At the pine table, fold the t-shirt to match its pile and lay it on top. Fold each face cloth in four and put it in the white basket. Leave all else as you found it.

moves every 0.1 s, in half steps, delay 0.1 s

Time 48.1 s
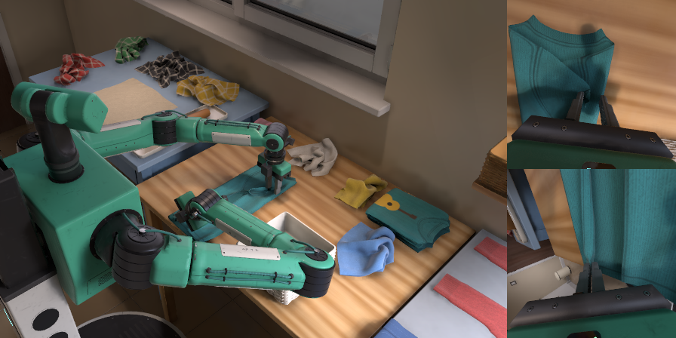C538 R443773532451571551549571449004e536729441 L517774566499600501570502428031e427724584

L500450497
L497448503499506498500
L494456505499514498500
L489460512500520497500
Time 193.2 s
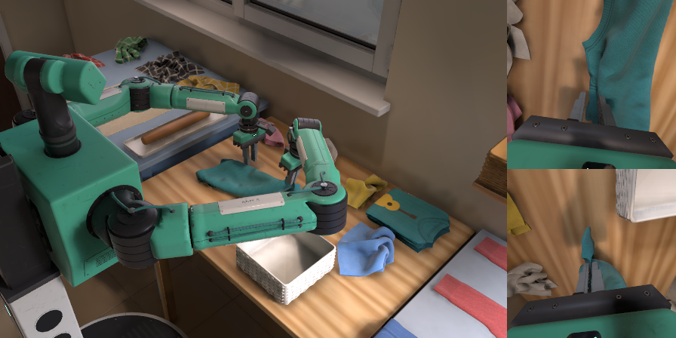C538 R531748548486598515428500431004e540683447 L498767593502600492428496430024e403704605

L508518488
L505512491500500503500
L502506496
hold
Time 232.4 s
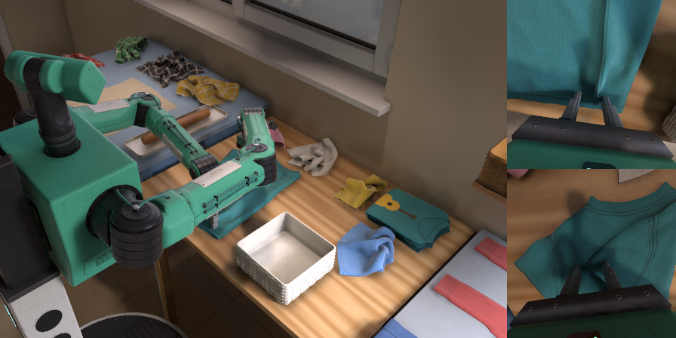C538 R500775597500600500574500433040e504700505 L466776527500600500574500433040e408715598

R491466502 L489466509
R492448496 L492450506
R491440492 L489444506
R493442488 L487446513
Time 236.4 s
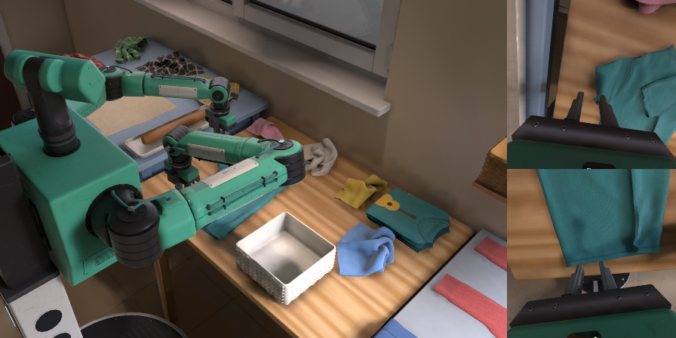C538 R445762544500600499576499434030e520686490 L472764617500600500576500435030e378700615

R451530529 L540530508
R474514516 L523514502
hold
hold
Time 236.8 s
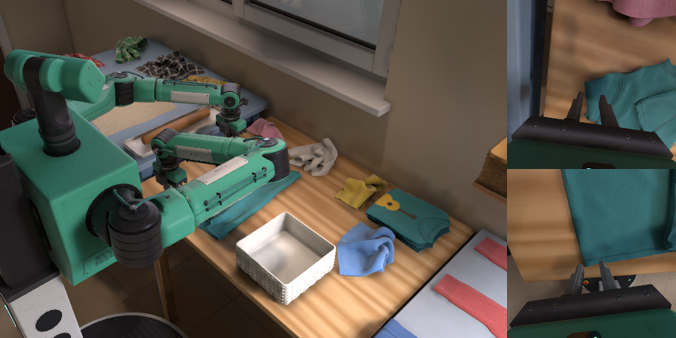C538 R436768549500600500576500434030e511692500 L480770619500600500576500435030e387704612

R500498497
L500500497
R502506499 L500504497
R500512497 L502510496
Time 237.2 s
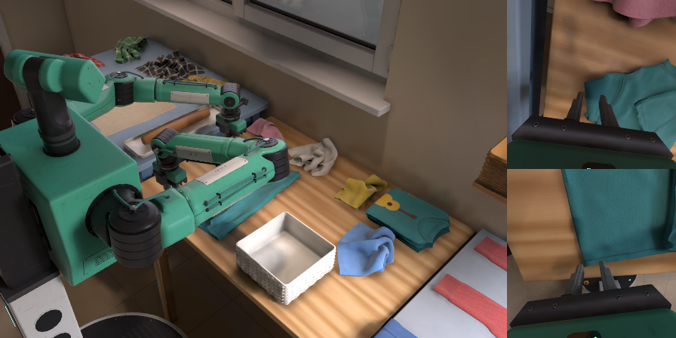C538 R436768549500600500576500435030e511692500 L480770619500600500576500435030e387704612

R500520497 L503518497
R500524497 L503526497
R502528496 L503528497
R503528497 L503526497
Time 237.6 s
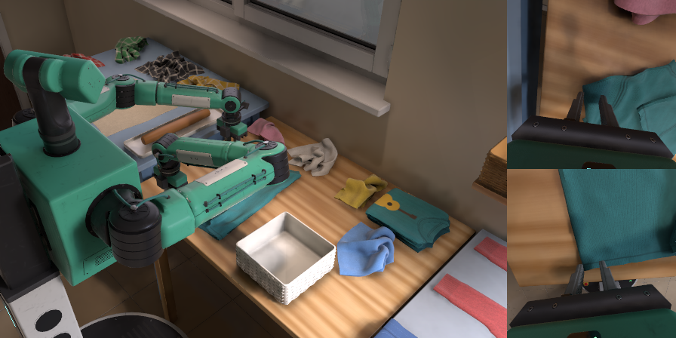C538 R437773549500600500576500434030e511694500 L480775619500600500576500435030e388706611

R503522497 L503522497
R500514497 L502516496e507502497
R497506497 Le509500498
L500506497
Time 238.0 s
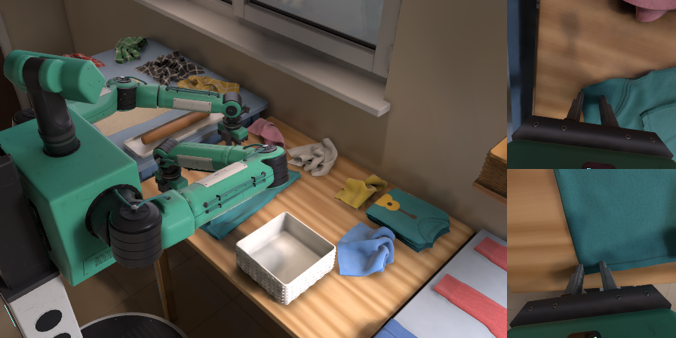C538 R437777549500600500576500434030e511697500 L481778619500600500576500435030e389707610

hold
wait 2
R500504497501500502490 L499506498500500500490
R500504497501500502490 L500506497500500500490
R499504498500500500490 L500506497500500500490
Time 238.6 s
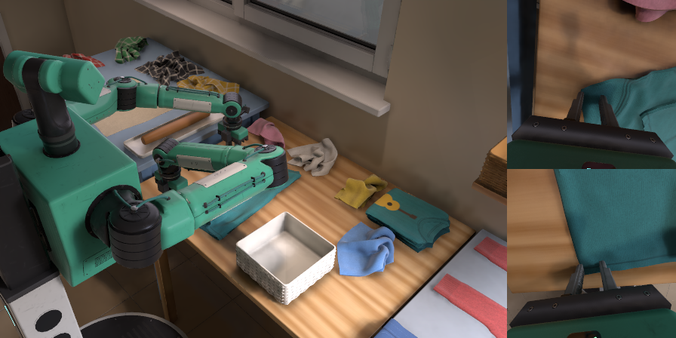C538 R437777549500600500576500435030e511697500 L481778619500600500576500435029e389707610

R499504498500500500490 L499506498500500500490
R499504498500500500490 L499506498500500500490
R499504498501500502495 L496506498500500500494
R499504498501500502495 L497506497498500501495
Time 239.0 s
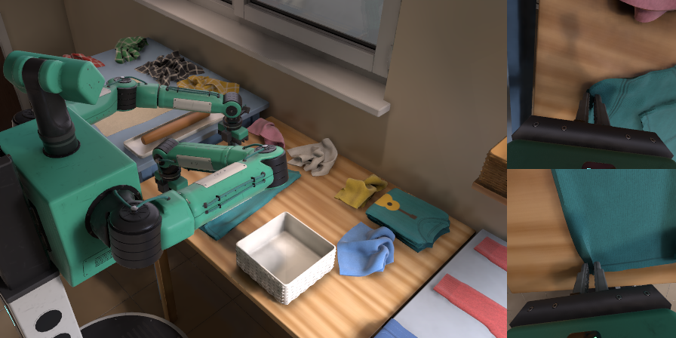C538 R437777549500600500576500434011e511697500 L481778619500600501576500435010e389707610

hold
hold
hold
L499506498500500500490
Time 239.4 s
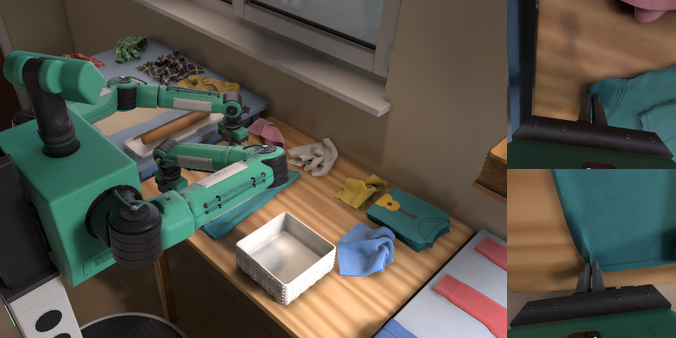C538 R437777549500600500576500434004e511697500 L481778619500600500576500435004e389707610

hold
hold
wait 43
R502498496500500503500 L501496494501500502500
R505490493504500505500 L505486491503500503500
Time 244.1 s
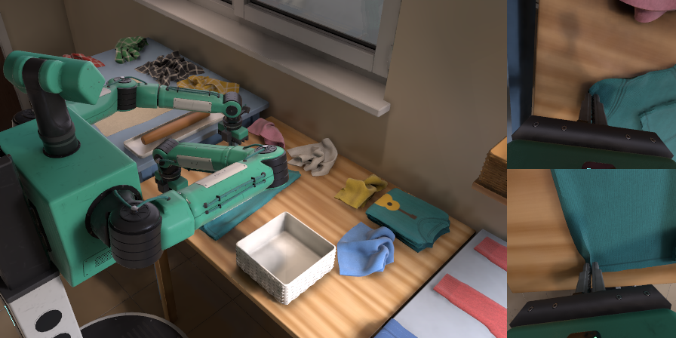C538 R437777549500600500576500434004e511697500 L481778619500600500576500435003e389707610

R508482491506500508500 L513470484505500506500
R513474487508500509500 L519456479506500508500
R513472484508500509500 L524450475506500508500
R511472486508500509500 L524456475505500506500
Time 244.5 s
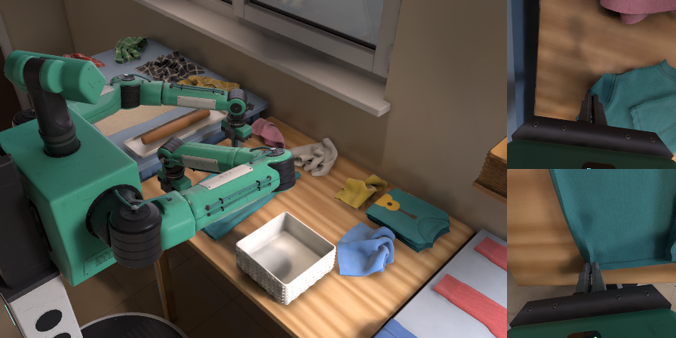C538 R439773547494600504575507435004e515696495 L484772616496600503576505435003e393705609

R513474487508500509500 L525456477506500508500
R514476486509500511500 L524458475506500508500
R516476485510500512500 L527456473509500508500e543470480
R516476485510500512500 L527456473509500508500
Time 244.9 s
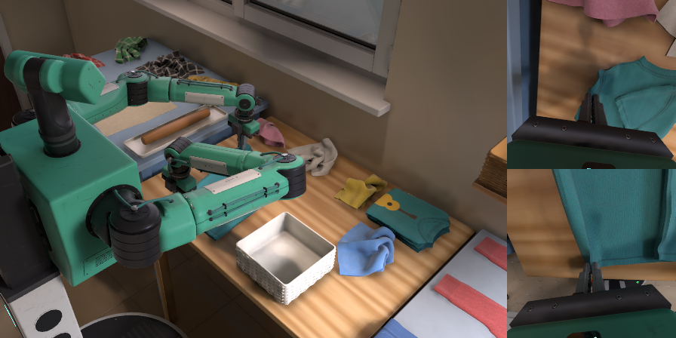C538 R442768545487599511575517436004e522695488 L490763611491599508575512435003e401700607

R516476485511500514500 L529454472508500509500
R515478483511500514500 L530460470508500509500
R515484483511502514500 L531468472508500509500
R513490484512500511500 L532480469508500509500
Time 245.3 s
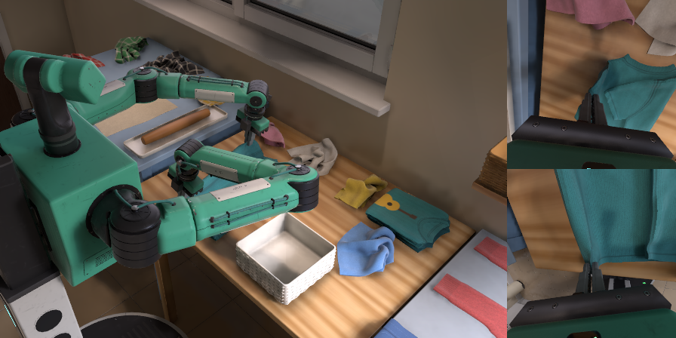C538 R445763542478596519572529437004e529695477 L496755606485598513574520436003e410694602

R515498483510500512500 L532496469509500508500
R516504485509500511500 L533508468509500508500
R516510485508500509500 L535520467508500509500
R514514486508500509500e513514459 L538526467506500508500
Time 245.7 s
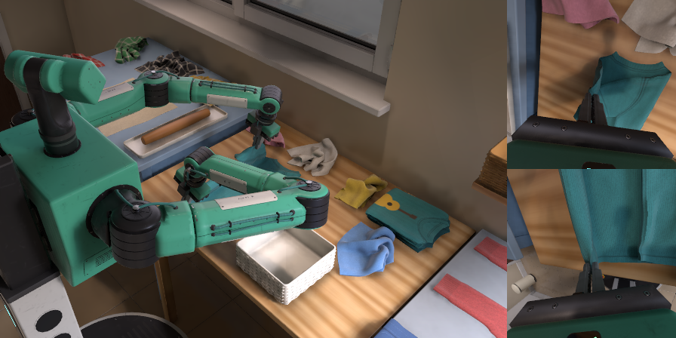C538 R449763539470592525569539440004e534698466 L503755599478596519573529438003e421693594

R513516487508500509500 L533530468508502507500
R510516490508500509500 L529532472508502507500
R505518491508500507500 L524536475508500507500
R505520493508500507500 L521538478507500505500
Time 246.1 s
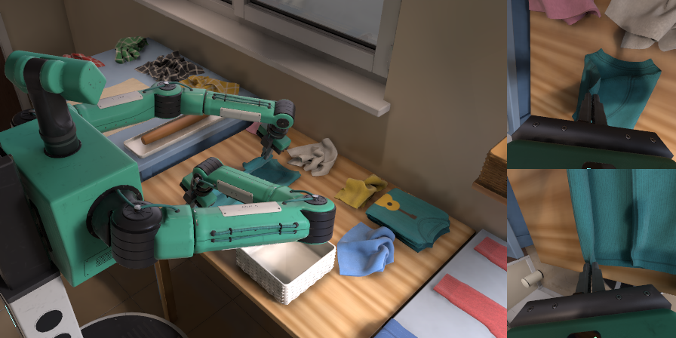C538 R452767536464588530567547442004e536702457 L511761593473593523571536439003e431696583

R502520496505500506500 L518542481507500505500
R500522497505500506500 L517546483505500506500
R499518498504500505500 L513538487504500505500
R499514498 L507528492
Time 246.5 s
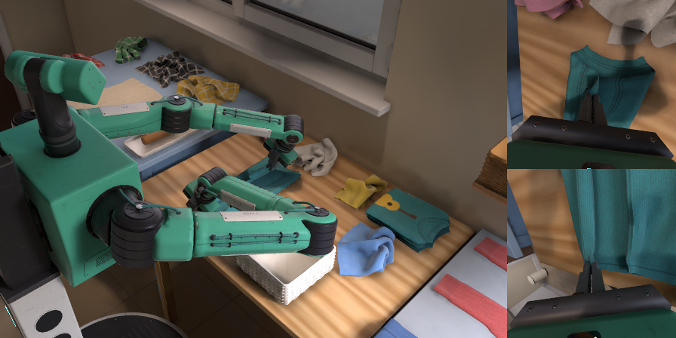C538 R452772535460585534565552444004e537706452 L515771589468591527569541440003e440702571

R498506501501500502500 L500514497503500500500
hold
hold
hold
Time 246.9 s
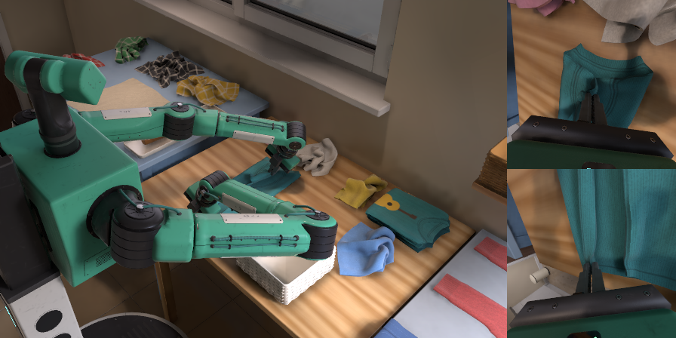C538 R453773535459584535564553445004e537708451 L516774589468590528569543441003e442704565

hold
L494496499
R496500501 L493496501
L491496502
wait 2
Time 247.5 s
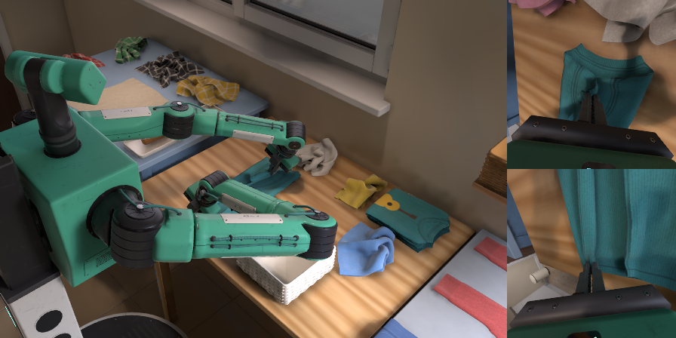C538 R452773536459584535564553445004e537708451 L515774589468590528569543441003e442704566

R497498500 L496498498
hold
R496494501499500498500 L493492501499500498500
R494488502496500495500 L493484503497500497500e493486516
R491484505494500492500 L488478507495500494500e487482531
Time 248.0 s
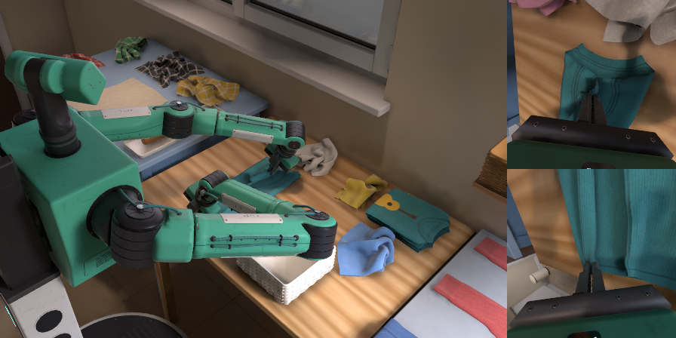C538 R452773536459585534564553444004e537708451 L515773589468591528569542441003e441704567

R491484505492500491500 L486476509494500492500
R491488505492500491500 L485482507491500492500
R491496505492500491500 L487492506492500493500
R492504506494500492500 L489504506495500494500
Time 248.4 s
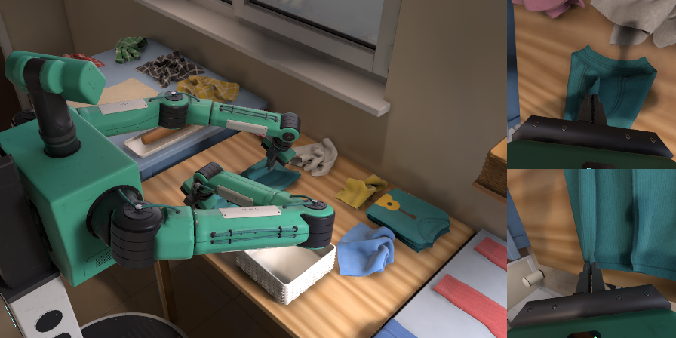C538 R451770537464589530567547442004e536705457 L513769591473593524571536439003e436700576

R494510505496500495500 L489512506496500495500
R494514502497500497500 L491518505497500497500
R496514501 L494516502
R497508500499500498500 L494510499499500498500
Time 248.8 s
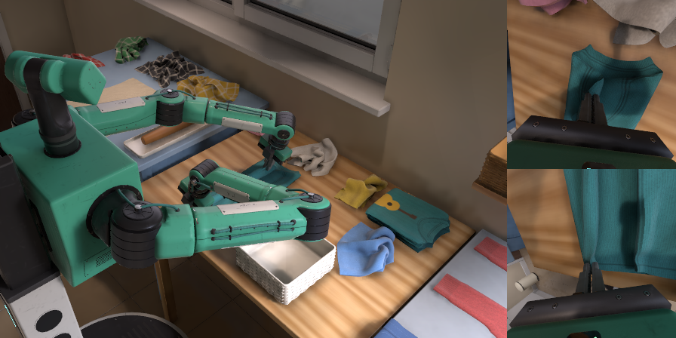C538 R450772538468591527569542440004e534704462 L512772592476595521572532438003e433702580

hold
R497498500 L497498500
hold
hold
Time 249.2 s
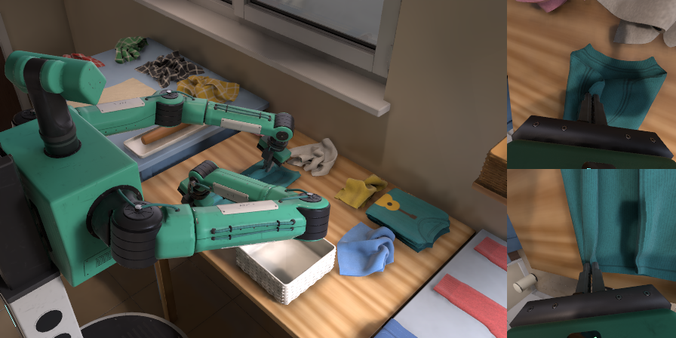C538 R450773538469591526569541440004e534705462 L511773592477595520572531438003e432703580

L497492500496500495537
L497486500491500489500
L494484502485500481500
L488490504482500478500
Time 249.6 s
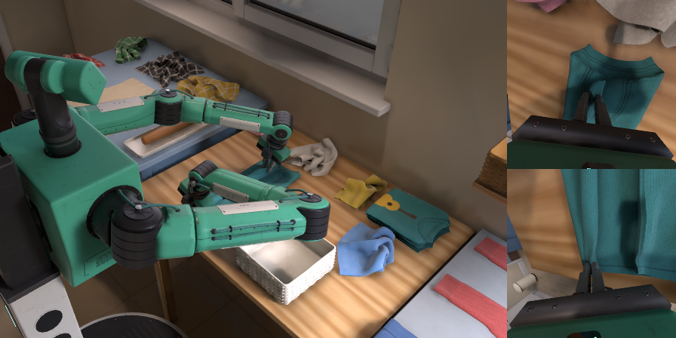C538 R450773538469591527569541440004e534705462 L511772592480596517573527437024e430702583

L481498508481500477500
L475504507481500480500
L481512502486500486500
L494518492492500491500
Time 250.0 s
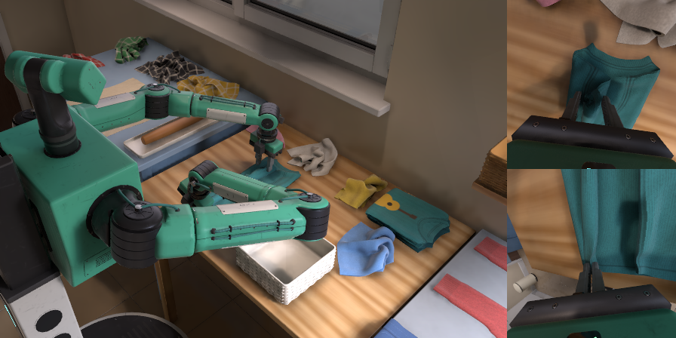C538 R450773538469591527569541440004e534705462 L508772594495600505576507435040e418705594

L507516484496500495500
L515510480497500497500e517504486
L521504475
L526500471
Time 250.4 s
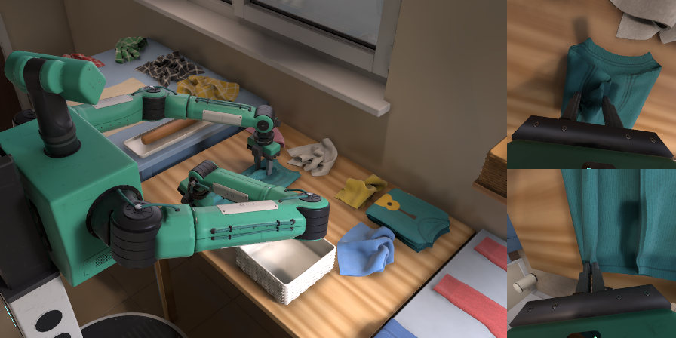C538 R450773538469591527569541440004e534705462 L509775591500600500576500435040e417707595

L529500466
L534498462
L535498461
L534498462
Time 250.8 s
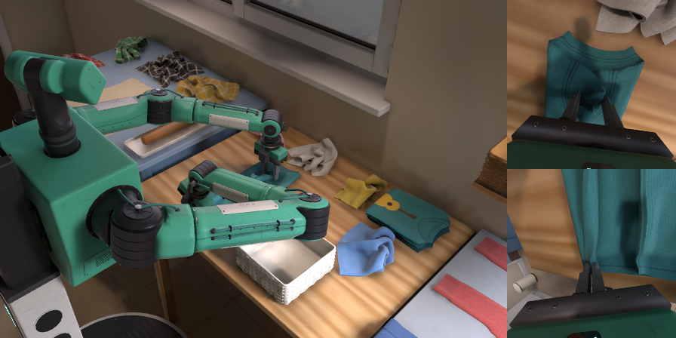C538 R450773538469591526569541440004e534705463 L516776585500600500576500435040e423707589

L530498468
L525496474
L518494481
L510488487
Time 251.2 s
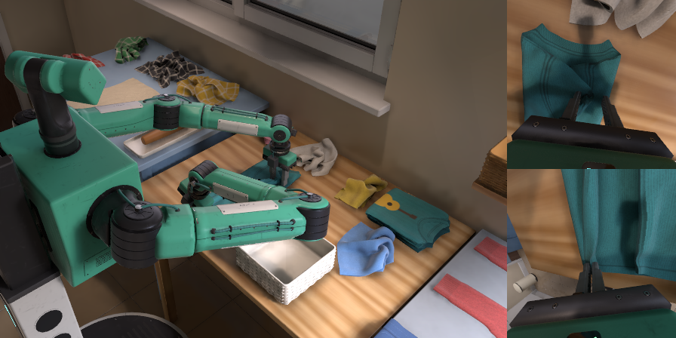C538 R450773538469591527569541440004e534705463 L523776578500600500576500435040e430708582

L506464495e512478493
L503442497e508466501
L500440500499508498500
L498454504497518497500
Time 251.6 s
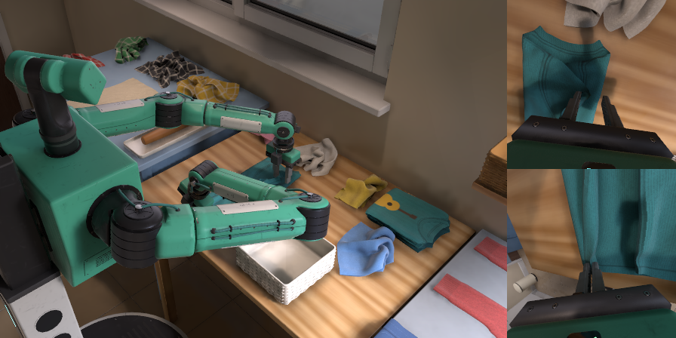C538 R450773538469591527569541440004e534705463 L525769576500600500576500435040e432703581

L495464509499526496500
L490470516499532496500
L484474521498534494500
L480476526498534494500
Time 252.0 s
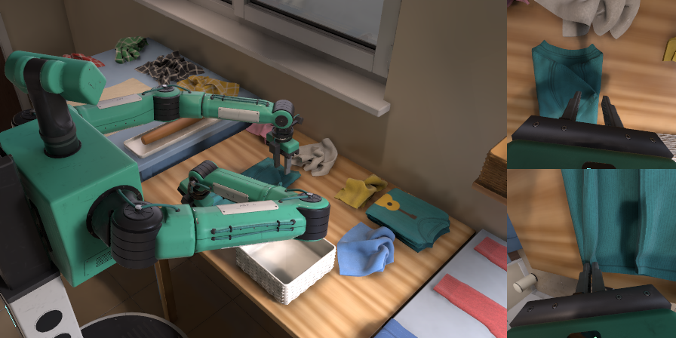C538 R450773538469591527569541440004e534705462 L524761578503600499563498423040e430700584

L477478532498534494500
L473480537498532494500
L468480544498532494500
L464482547499534496500e464490532
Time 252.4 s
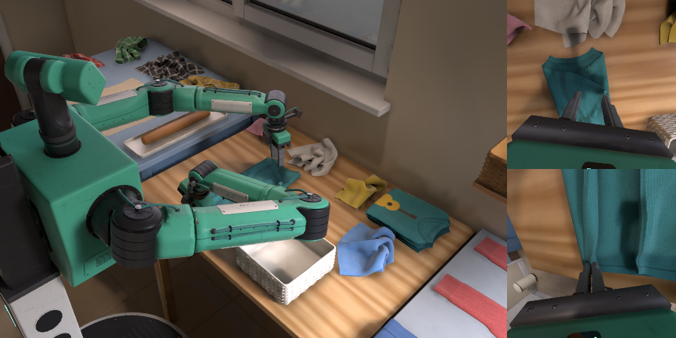C538 R450773538469591527569541440004e534705462 L520757585506600496542494410040e423699591

L460486553499534496500
L459488557498532494500
L454492561496532495500
L452492562496532495500
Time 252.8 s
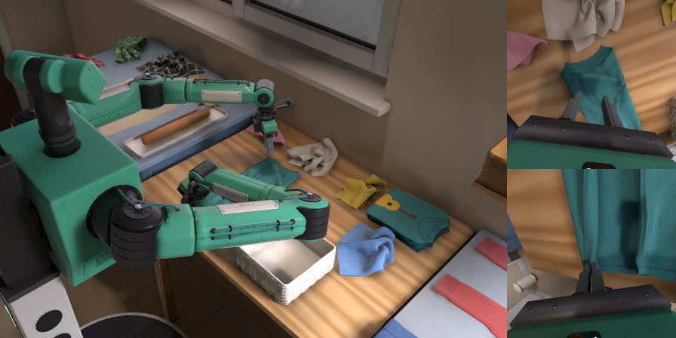C538 R450773538469591527569541440004e534705462 L512754596509599493519492402040e414698599

L457494555499526496500
L467496542500520497500
L484498521
L494498505
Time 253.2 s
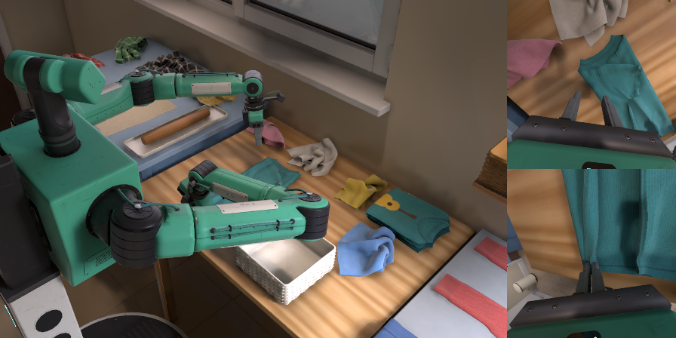C538 R450773538469591526569541440004e534705462 L504753608510599490499490400040e406699604

L499498498500500500500
hold
hold
hold
hold
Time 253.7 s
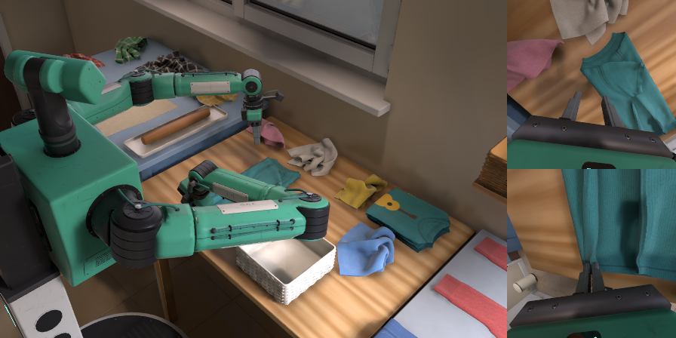C538 R450773538469591526569541440004e534705462 L503753609510599490498490401040e405699604

L500498497
hold
L500498497
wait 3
R499498498496500495528
